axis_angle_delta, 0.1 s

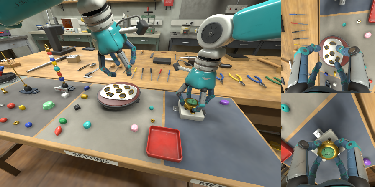R 488 3 38, -2 1 -100, 38 -93 -1, 45, tips 0 -30 122, 30 0 122, 0 29 122, -29 0 122. L 424 231 151, 41 -5 -91, -46 -87 -16, 56, tips 0 34 123, 34 0 123, 0 -34 123, -34 0 123. Base. Head 26 35. Camera 156 38 281, 73 35 -58, 44 -90 0

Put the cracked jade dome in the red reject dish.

right position: 0.1 0.0 0.1; rotation: 0.02 -0.01 1.00 22.9; gripper: 2.9; thumb: 0.0 3.0 -1.7; index: -4.1 0.0 -2.6; middle: 0.0 -4.0 -2.6; ring: 4.0 0.0 -2.6
left position: 0.0 0.0 0.0; rotation: -0.67 0.49 -0.56 0.1; gripper: 5.6; thumb: 0.0 0.0 0.0; index: 0.0 0.0 0.0; middle: 0.0 0.0 0.0; ring: 0.0 0.0 0.0
base: 0.0 0.0 0.0
head: -0.1 0.0
